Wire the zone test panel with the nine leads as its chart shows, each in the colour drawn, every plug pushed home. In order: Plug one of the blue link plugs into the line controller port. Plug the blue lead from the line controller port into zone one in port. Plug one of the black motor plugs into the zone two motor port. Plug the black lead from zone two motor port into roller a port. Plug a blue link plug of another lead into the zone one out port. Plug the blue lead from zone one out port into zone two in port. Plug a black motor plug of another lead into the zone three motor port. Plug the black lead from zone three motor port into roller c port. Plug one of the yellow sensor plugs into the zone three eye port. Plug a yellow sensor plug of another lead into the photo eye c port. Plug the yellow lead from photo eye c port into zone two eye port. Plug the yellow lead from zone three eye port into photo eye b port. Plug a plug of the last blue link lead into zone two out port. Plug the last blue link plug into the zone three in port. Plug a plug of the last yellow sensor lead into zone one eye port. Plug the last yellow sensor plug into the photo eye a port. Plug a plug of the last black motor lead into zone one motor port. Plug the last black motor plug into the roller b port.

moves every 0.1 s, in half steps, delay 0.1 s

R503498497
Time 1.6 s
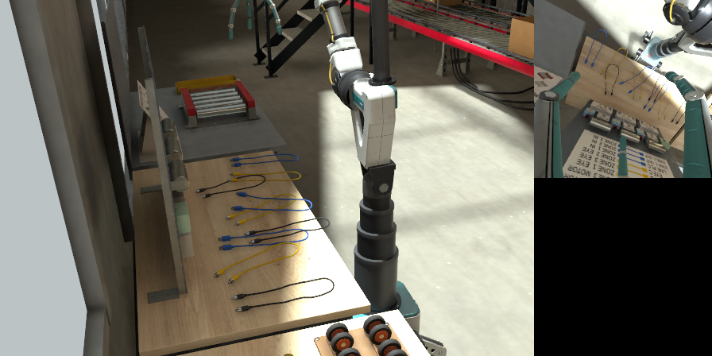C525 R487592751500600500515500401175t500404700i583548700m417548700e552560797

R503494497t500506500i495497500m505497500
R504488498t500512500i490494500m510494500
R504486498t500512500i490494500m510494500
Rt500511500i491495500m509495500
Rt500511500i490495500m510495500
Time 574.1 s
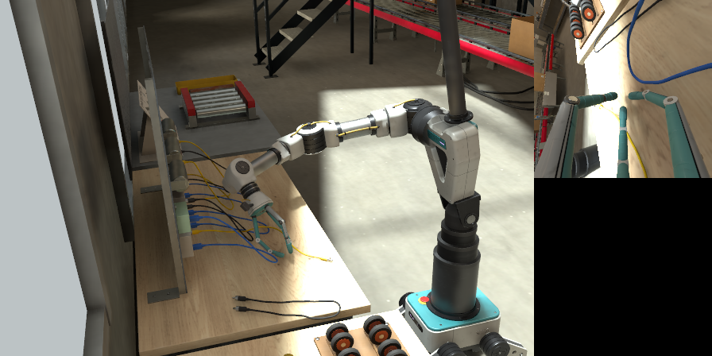C525 R504734623547567442458574552024t500481699i516510699m484510700e534685730

hold
hold
hold
hold
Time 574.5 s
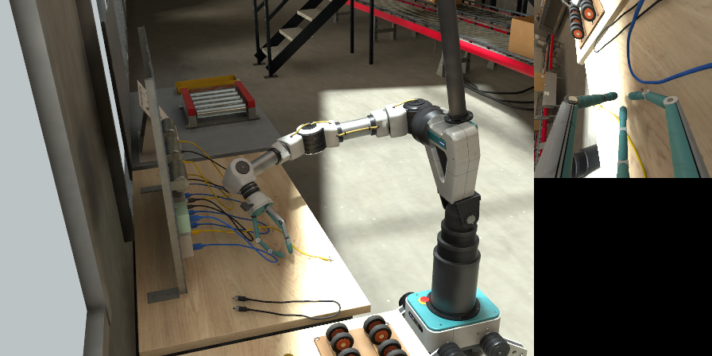C525 R504734623547567442458574552024t500481699i516510699m484510700e534685730

hold
hold
hold
hold
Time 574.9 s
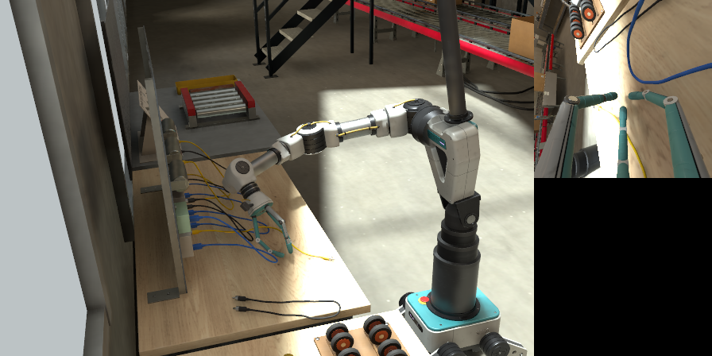C525 R504734623547567442458574552024t500481699i516510699m484510700e534685730

hold
hold
hold
hold
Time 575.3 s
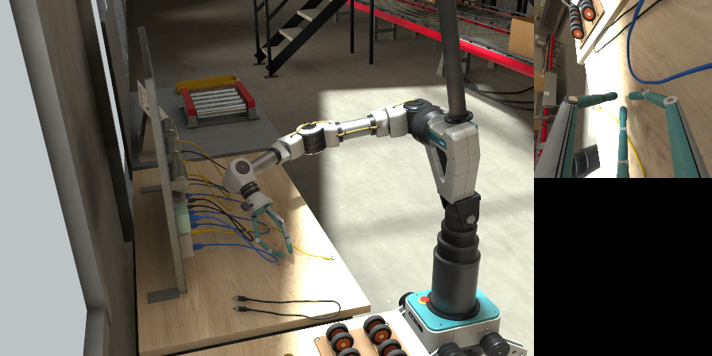C525 R504734623547567442458574552024t500481699i516510699m484510700e534685730

hold
hold
hold
hold
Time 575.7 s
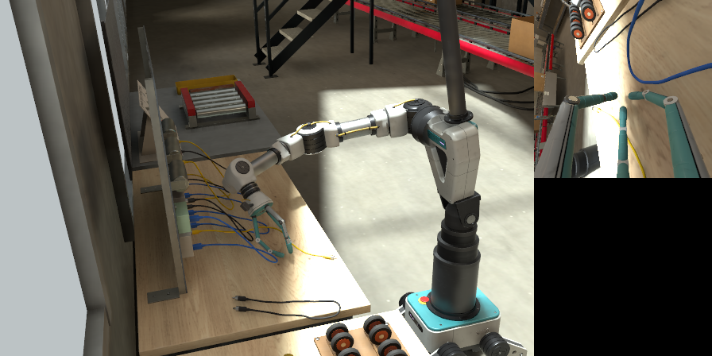C525 R504734623547567442458574552024t500481699i516510699m484510700e534685730

R528498504t500495500i505502500m496502500
R555498508501498502500t500491500i508504500m493504500e499496546
R586498515
R600498517500496500500
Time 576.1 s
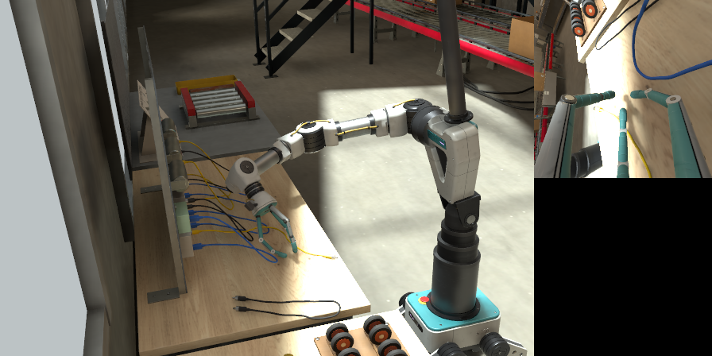C525 R511734624547567443457574552039t500473700i523513699m478513700e533684737

R602504517500496500500
R590510513
R563522507502496499500
R539530501t500503500i498499500m503498500
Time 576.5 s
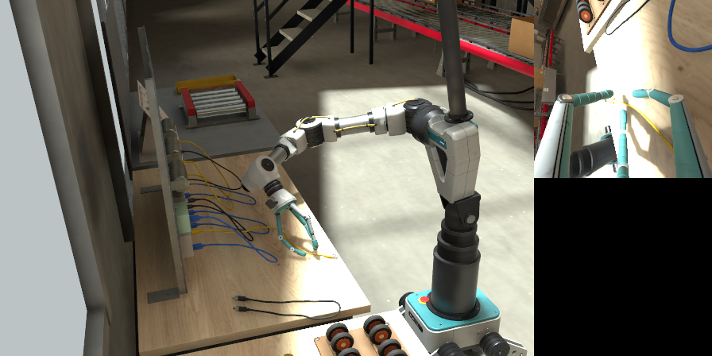C525 R526735627547567443456574551041t500473700i524514699m477514700e534685747

R517526499t500505500i496498500m505497500
R506516500t500505500
R503510501500500500500t500505500i496499501m505499500
Rt500505500i496500501m505499500
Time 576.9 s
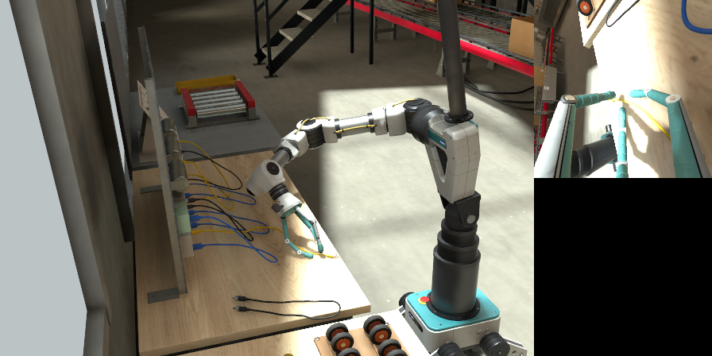C525 R527738627548567444456574551029t500479700i520508699m482508699e535687747

R500508500t500505500i495501500m505500500
Rt500505500i495501500m505500500
R500506500t500505500i495501501m504500501
Rt500505500i496501501m504500501
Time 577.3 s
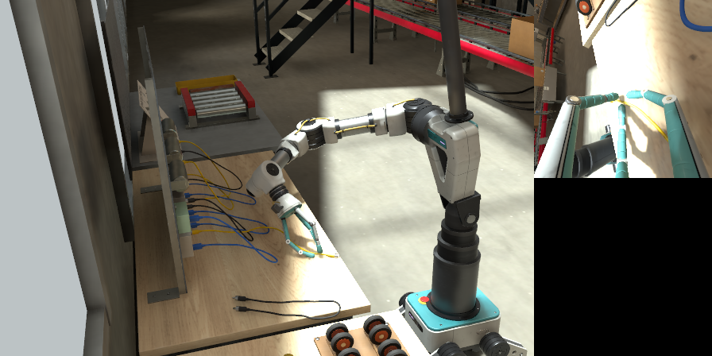C525 R527739628548567444456574551015t500486699i514504699m488504699e535688747

R501506502t500505500i495501501m504500501
Rt500505500i495501500m505500500
R501506502t500505500i495501500m505500500
Rt500505500i495501501m505500501
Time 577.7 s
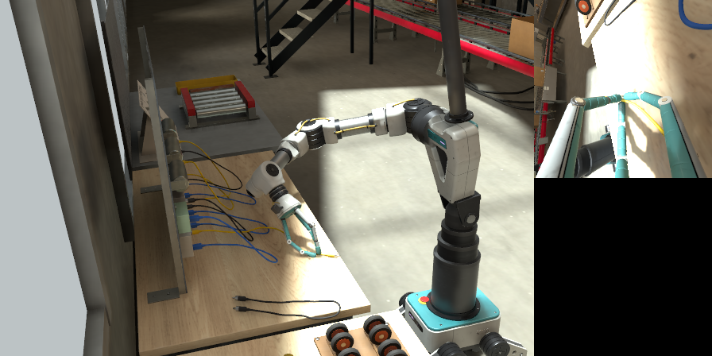C525 R527740628548567444456574551004t500492700i510502699m492501699e535688748

R498504501t500505500
R498506501t500506499i494501500m506500500
Rt500508499i493500500m507499499
Rt500504498m508499499
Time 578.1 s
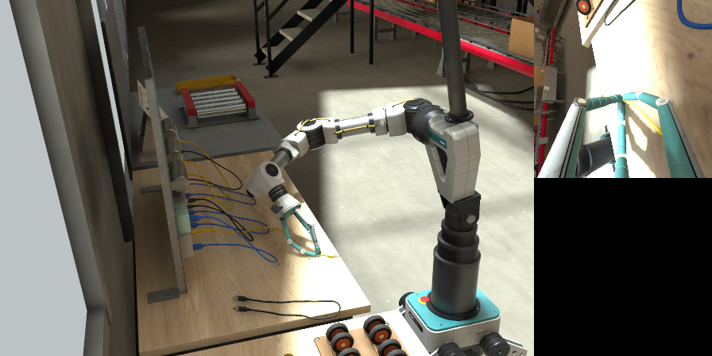C525 R527740628548567444456574551002t500492701i508500700m493500700e535688748

Ri492500499
Ri492500499m508500499
Rt500503499i491500499
Rt500507498i491500497m510499497
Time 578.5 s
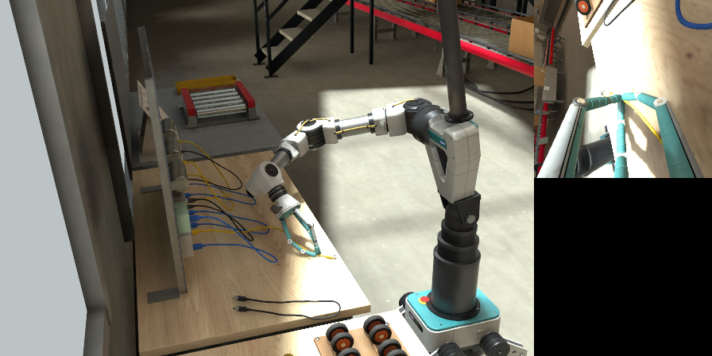C525 R526740628548567444456574551002t500492701i507499701m493499701e535688748

Rt500508497i490499496m511499496
hold
R504504498
hold
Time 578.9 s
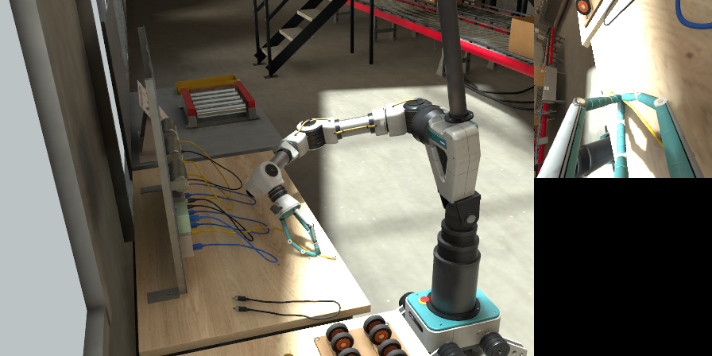C525 R527740628548567444456574551001t500492700i507499700m494499700e535688748

R497500497
R489492494500502500500
R473488492500508500500
R458488487500518500500
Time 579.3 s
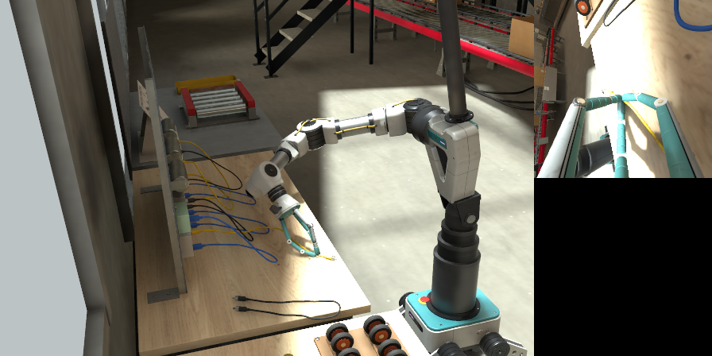C525 R525740628548567443457574551000t500493700i506501700m494500701e535688747

R448490484501524502500
R446494483501528502500e497492499
R447498487501528502500e498494501
R451504490500526500500e500498504
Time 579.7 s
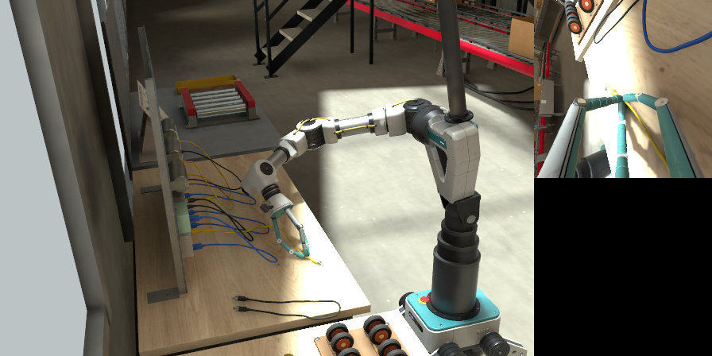C525 R515739625539567437465574557000t500494700i506502700m494501701e534687747

R455506495500526500500
R459506495500524500500
R468504496501520502500
Ri491497497
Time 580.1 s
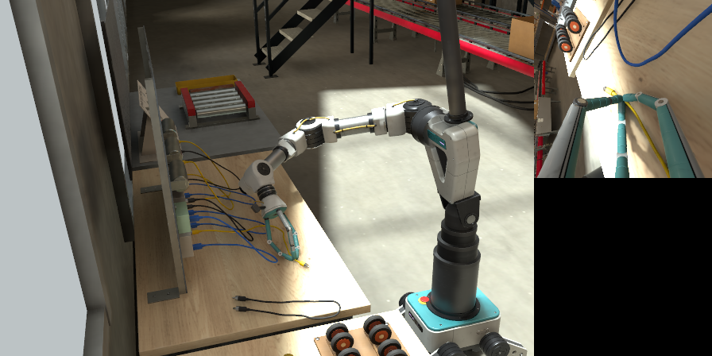C525 R507740624530567432473574562000t500494700i506501700m494501701e534687748

hold
R499502498
R501502497500500500500
hold
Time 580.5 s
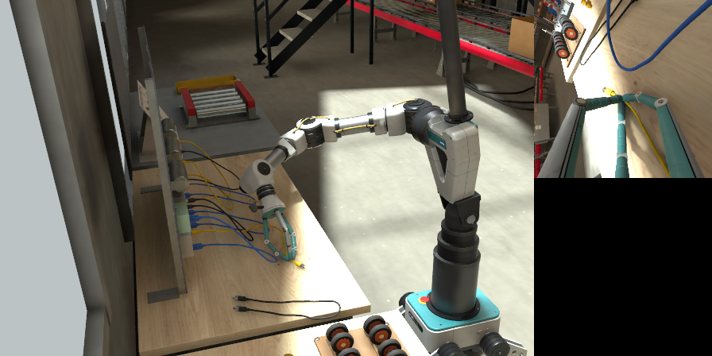C525 R506740623528567432474574562000t500494700i506501700m494500701e534686748

R502502499
hold
hold
hold
R505498496
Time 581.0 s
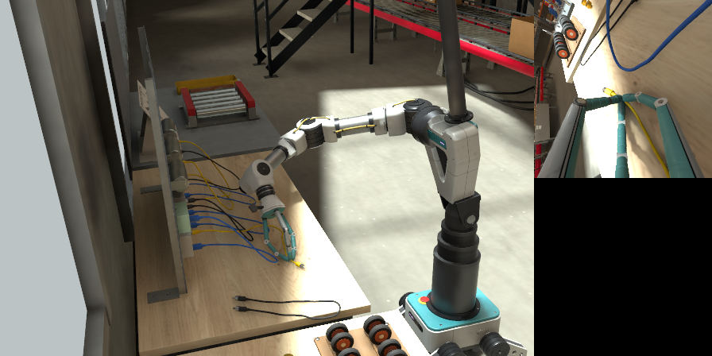C525 R506740623528567432474574562000t500494700i506501700m494500701e534687748

R504494494t500502499i495500498m506500497
R506492493t500495499i502504499m498504498
R506492493500498500500t500491500i507506499m493507499
R510492487495488498500i508506500m493507500
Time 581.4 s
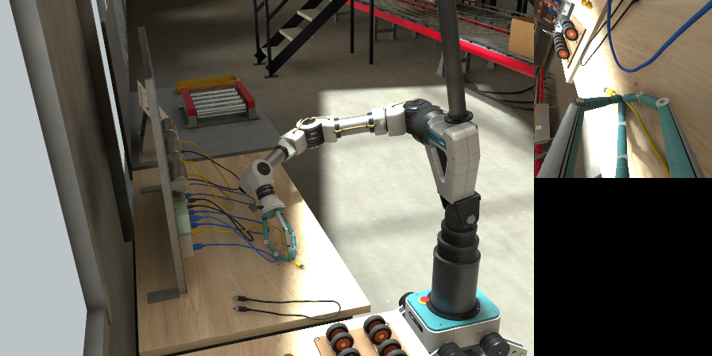C525 R506739623529567432474574562007t500489699i508504699m491504699e534686748

R513494479492478497500
R515500472491468493500i502501500m498501500
R516502470489464494500t500499500
R515506474491468495500
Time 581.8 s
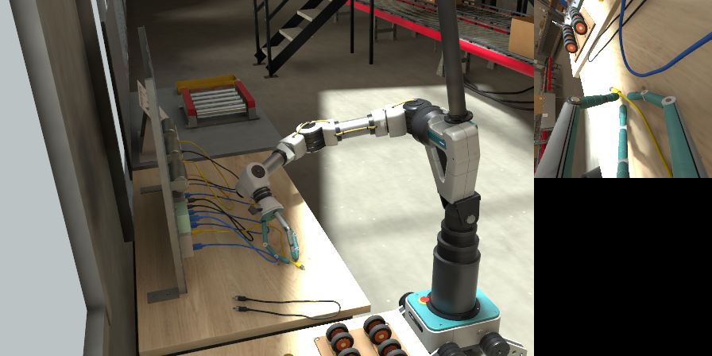C525 R509739619541563434468578554018t500485700i514507699m487507699e534690739

R512510482492478497500t500503500i498499500m502499500
R509510490497488497500t500505500i496499501m504499501
R505510496t500505500m504499501
R503508497500498500500t500505500i496500501m504500501
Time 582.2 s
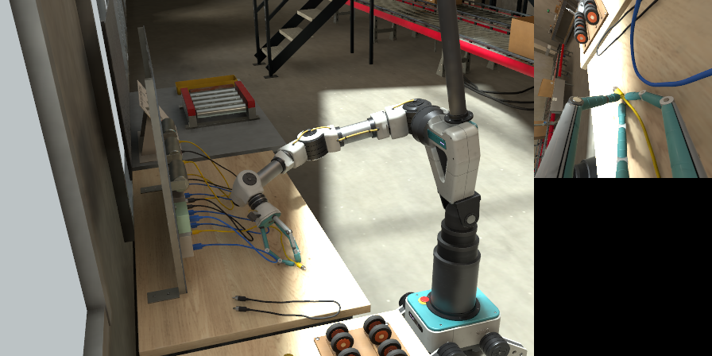C525 R510739617549560436464580548009t500489700i510503699m490503699e535692731

R502506499t500505500i495500500m505499500
R503506501t500501500i495500500m505500500
Ri494499500m505499500
Ri498502500m506499500
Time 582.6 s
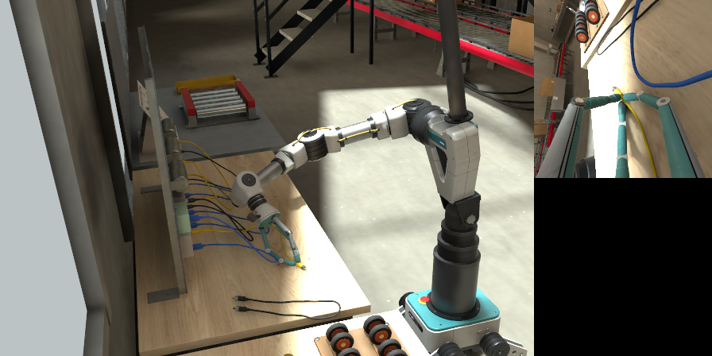C525 R510740618549560436464580547005t500489700i508501700m493501700e535692731

R504506498m503501500
Rt500507498i492499497m508499497
hold
R502506499
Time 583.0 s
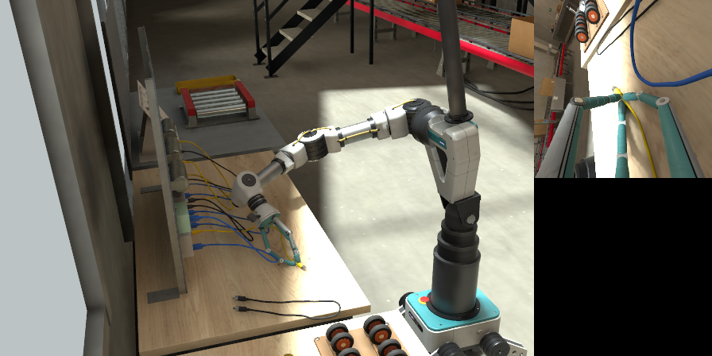C525 R510740618549559436464580547004t500489700i508501700m494501700e535692731

Rt500507498
hold
hold
R503484503
R503462507503504501500
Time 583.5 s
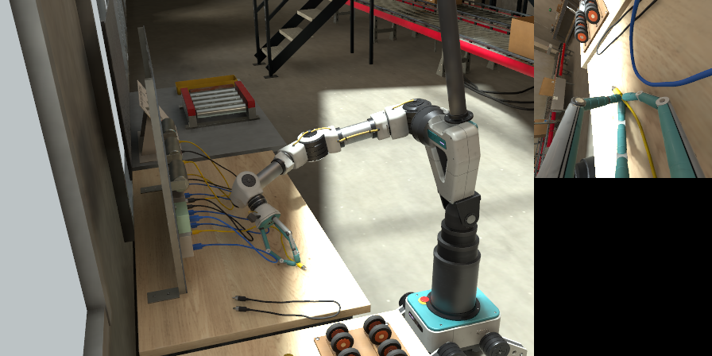C525 R510740618549560436464580547003t500491700i508501699m494500700e535692731

R506444521500516500500
R510434535500530500500
R512436549498542501500
R511432558498548501500
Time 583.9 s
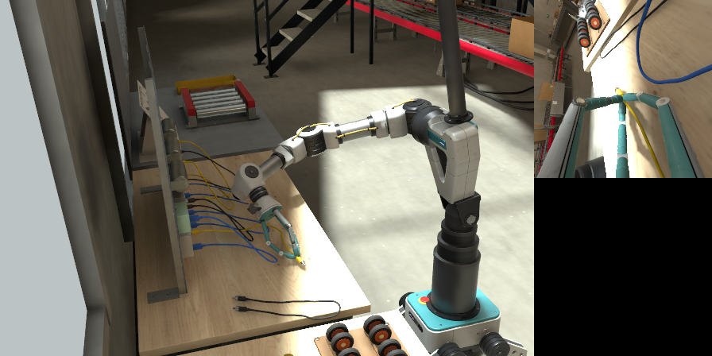C525 R511732621542560432468580551001t500493699i508502700m494502700e534688746

R508432562497550499500e524460637
R503434561497550499500
R498442559499550498500
R493446557499550498500
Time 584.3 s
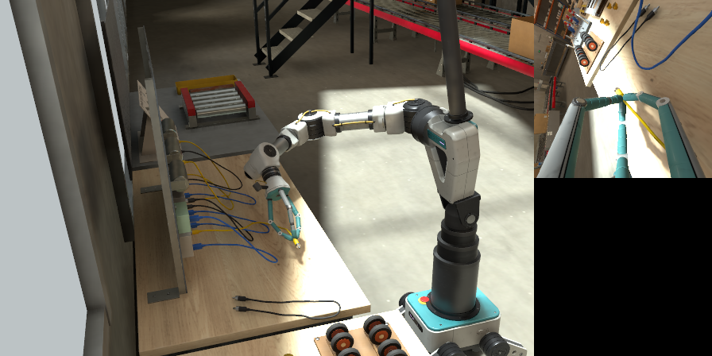C525 R510721631521559422484580557001t500493699i508502700m494502700e538681768

R489448557500550500500
R486446555500550500500
R484446556500550500500
R484446556500550500500
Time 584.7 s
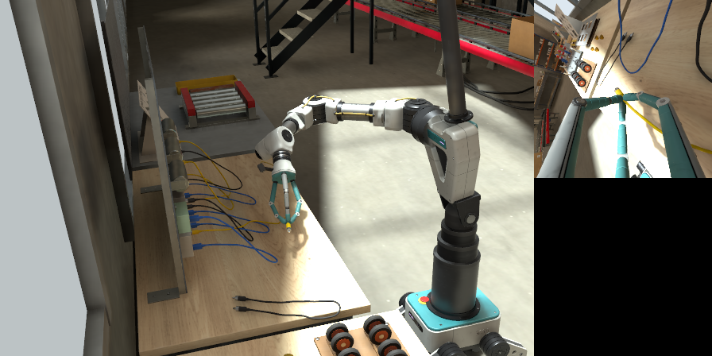C525 R506713640498559420501581559001t500493699i508502700m494502700e544671781

R481448555500550500500
R478450552500550500500
R474452547500550500500e533418528
R470454543500550500500e529414514
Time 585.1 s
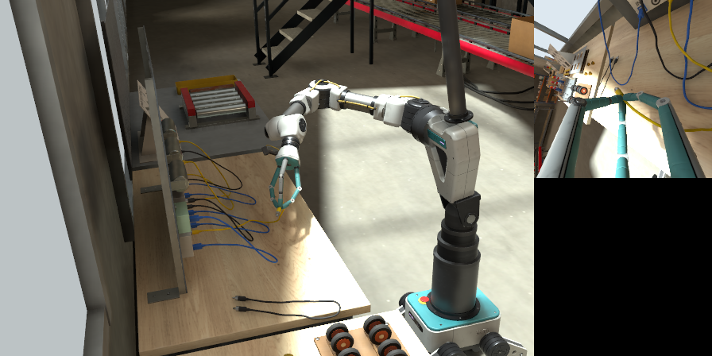C525 R500705650475559423518581556001t500493699i508502700m494502700e550658789

R463456537500550500500e523418504
R459456532500550500500
R453460528500550500500
R447462524500552500500
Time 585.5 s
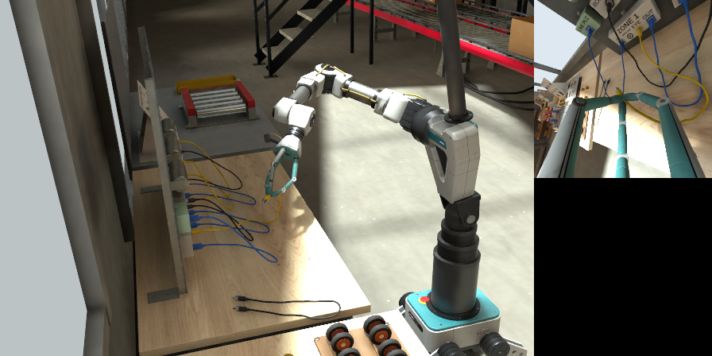C525 R493698657454558433532581549001t500493699i508502700m494502700e554644788

R440466518501552502500
R436466513499552503500
R432466508499552503500
R429470505499552503500e479460428
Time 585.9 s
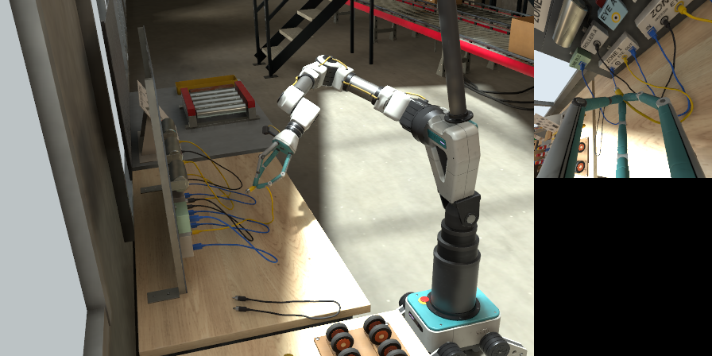C525 R481693661437558449544582537001t500494699i508502700m494502700e552637781

R429472501499552503500
R428474499500550504500
R432480498499546503500
R436486498499538503500
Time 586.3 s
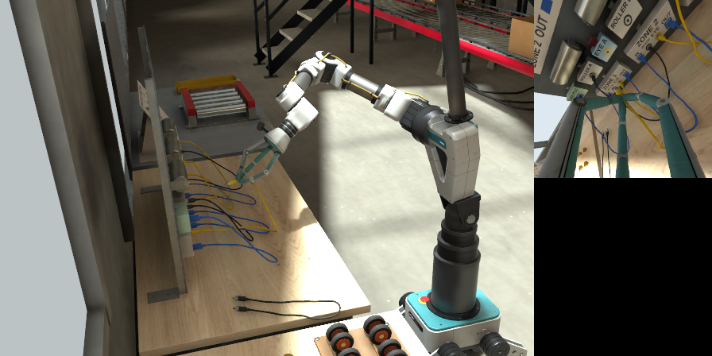C525 R468688663424557468552582523001t500494699i508502700m494502700e549631768

R438492497499524503500
R443494497501512502500
R442498496e487510473
R444500495e486514476
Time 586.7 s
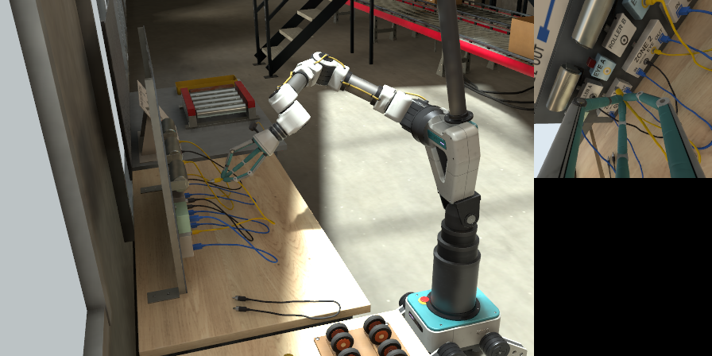C525 R457687663420556479554583515001t500494699i508502700m494502700e546632760

R444504490
R444504490
R446504490
R451506492
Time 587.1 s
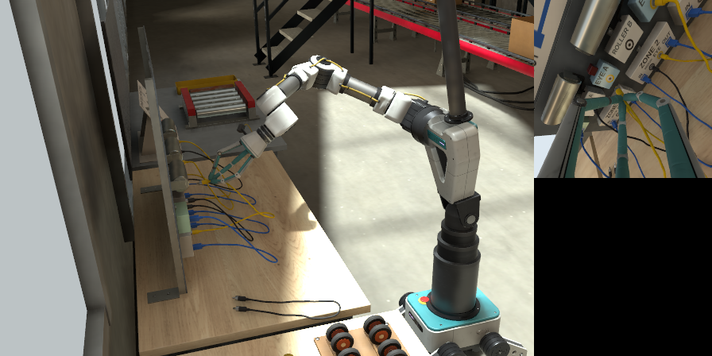C525 R447688662420556479554583515001t500494699i508502700m494502700e543634756

R467504492
hold
hold
hold
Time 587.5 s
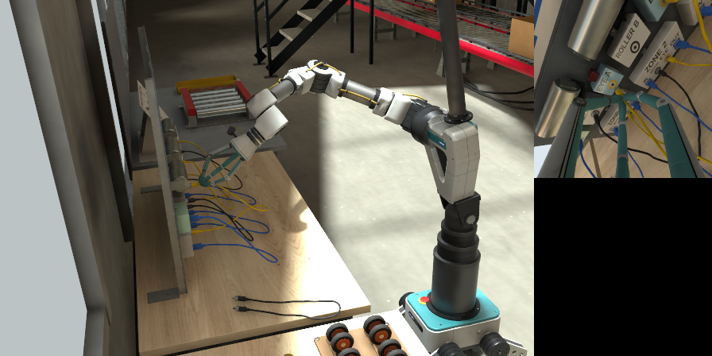C525 R441689661420556479554583515001t500494699i508502700m494502700e542636754

hold
hold
hold
hold
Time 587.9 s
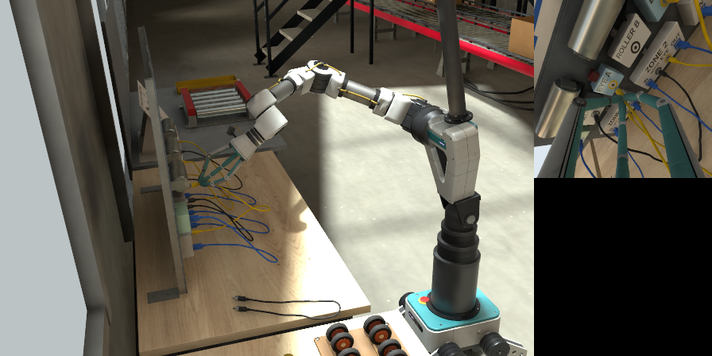C525 R441689661420556479554583515001t500494699i508502700m494502700e542636754

hold
hold
hold
hold
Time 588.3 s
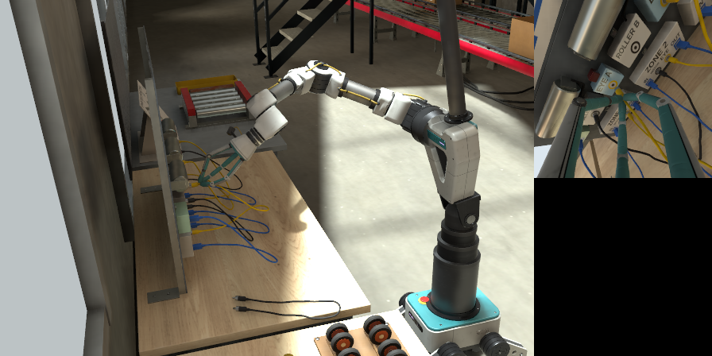C525 R441689661420556479554583515001t500494699i508502700m494502700e542636754

R496494495
R491494493
R488494492
R489496494
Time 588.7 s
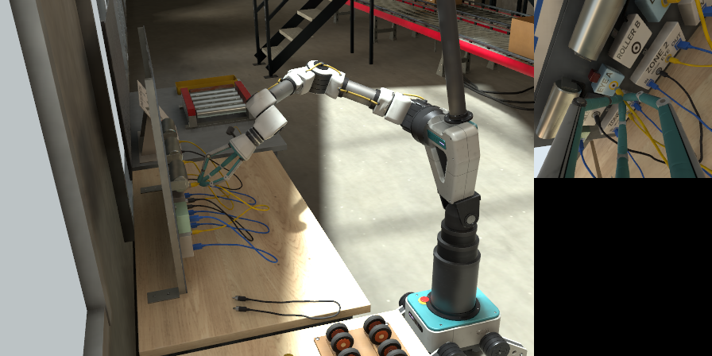C525 R440689661420556479554583515001t500494699i508502700m494502700e542636753

R491496495
R491496495
R491500495499500503500
R490502497
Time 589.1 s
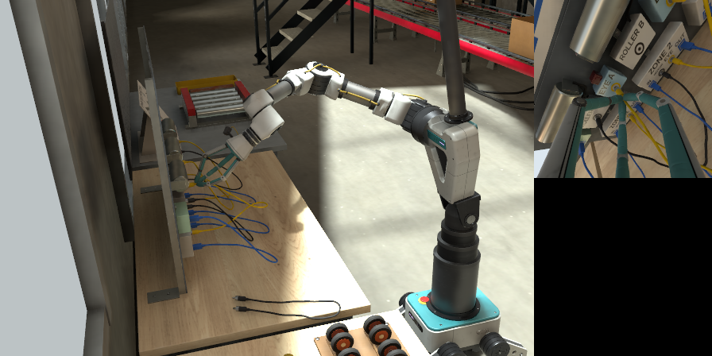C525 R438689660420556479554583515001t500494699i508502700m494502700e541637752

R489506500497502510500
R485510500497502514500
R484512498497500519500e497506499
R481512497496500521500
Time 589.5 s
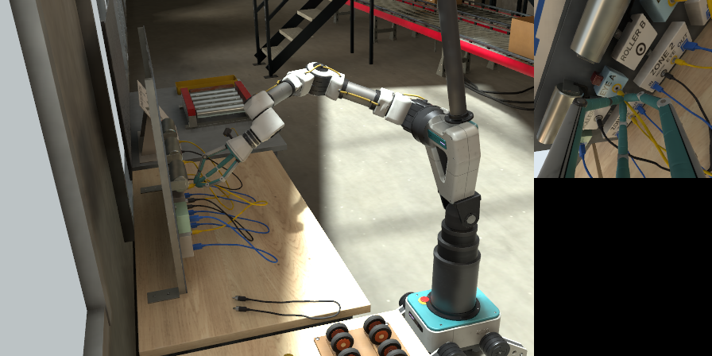C525 R437689660417552479550586514001t500495698i508504699m494504700e541638752

R484510498496500521500
R486502497496500521500
R486500497496500517500
hold
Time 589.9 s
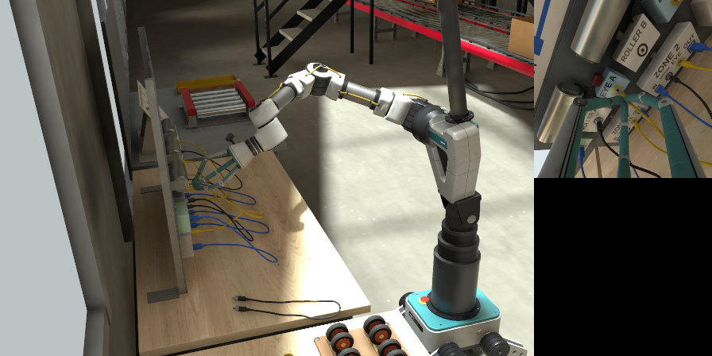C525 R436691660412542477540591512004t500496698i508507700m494508700e541639752

hold
hold
hold
hold
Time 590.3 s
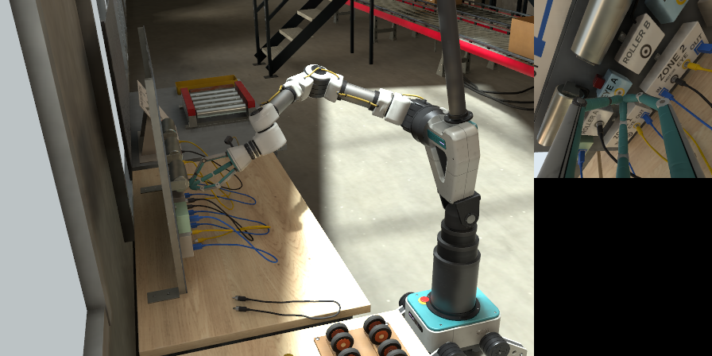C525 R433690659411539477537592511000t500494699i506503699m496503699e540639752

hold
hold
R504496498
hold
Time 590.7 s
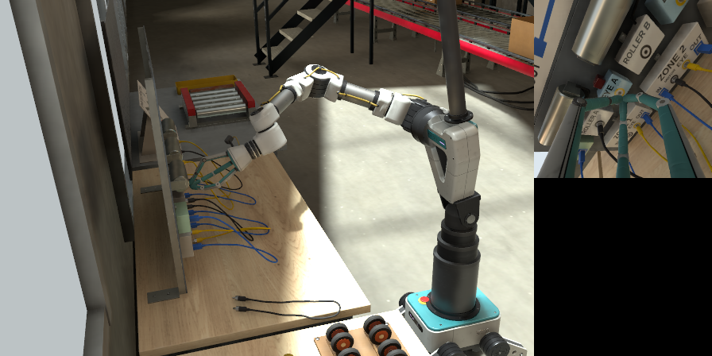C525 R433690659411539477537592511000t500494699i506503699m496503699e540639752

hold
hold
hold
hold
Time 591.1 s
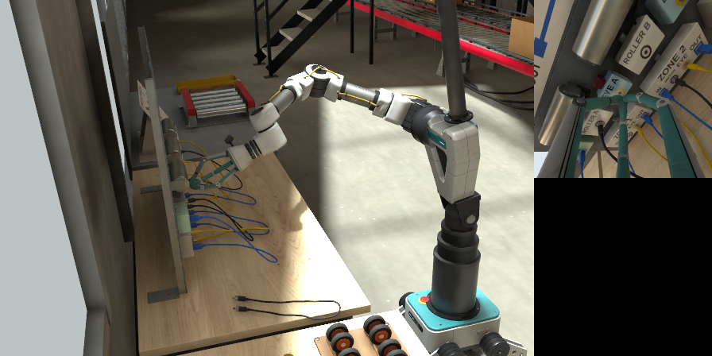C525 R433690659411539477537592511000t500494699i506503699m496503699e541639752

hold
hold
hold
hold
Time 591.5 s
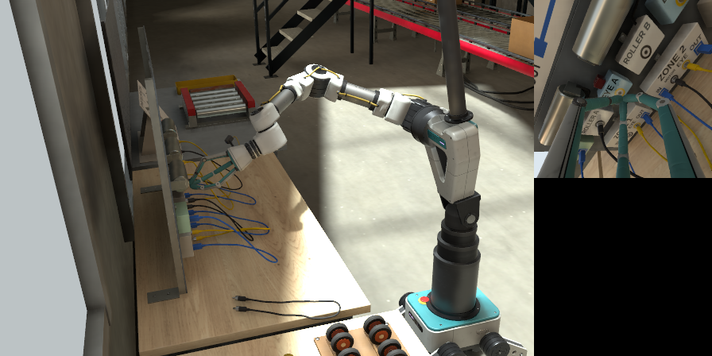C525 R433690659411539477537592511000t500494699i506503699m496503699e541639752

hold
hold
hold
hold
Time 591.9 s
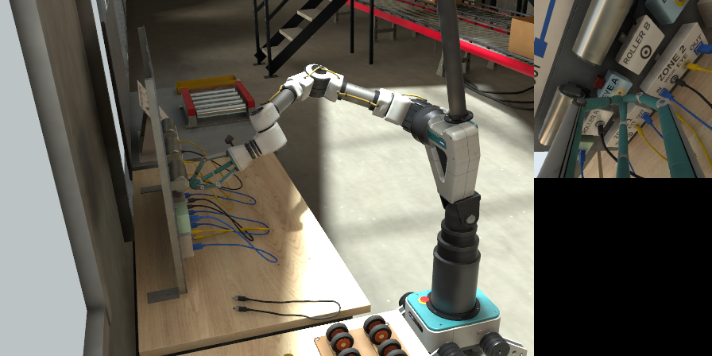C525 R433690659411539477537592511000t500494699i506503699m496503699e541639752

hold
hold
hold
hold
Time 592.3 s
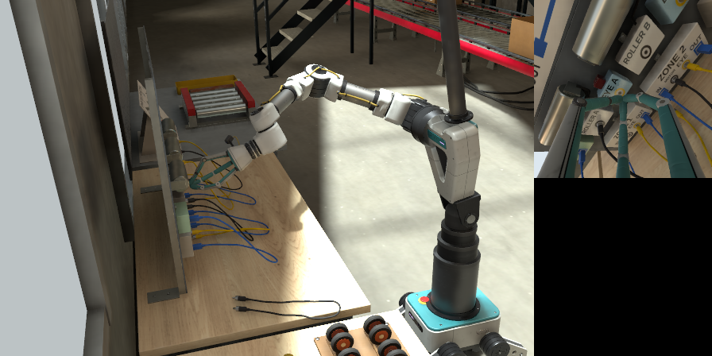C525 R433690659411539477537592511000t500494699i506503699m496503699e541639752

hold
hold
hold
hold
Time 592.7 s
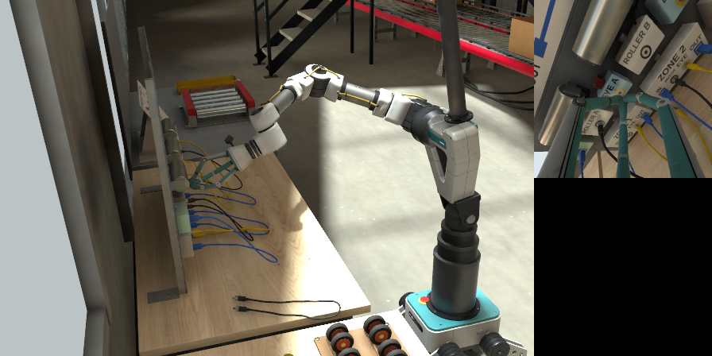C525 R433690659411539477537592511000t500494699i506503699m496503699e541639752

hold
hold
hold
hold
